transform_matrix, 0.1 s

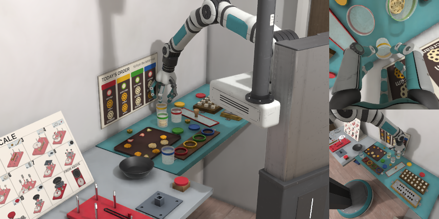R 786 23 104, 19 8 -98, 90 39 21, 60, tips 0 -38 147, 36 -12 147, 22 30 147, -23 31 147, -36 -11 147. Base. Camera -1065 1154 971, 78 -48 -40, -53 -85 -1
matrix: -0.400 0.896 0.194 0.786 0.917 0.391 0.085 0.023 0.000 0.211 -0.977 0.104; gripper: 0.060; thumb: 0.000 -0.038 0.147; index: 0.036 -0.012 0.147; middle: 0.022 0.030 0.147; ring: -0.023 0.031 0.147; little: -0.036 -0.011 0.147
base: 0.000 0.000 0.000

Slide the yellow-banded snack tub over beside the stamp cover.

matrix: -0.400 0.896 0.194 0.788 0.916 0.391 0.084 0.025 0.000 0.211 -0.977 0.096; index: 0.036 -0.011 0.147; middle: 0.022 0.031 0.147; little: -0.037 -0.011 0.147
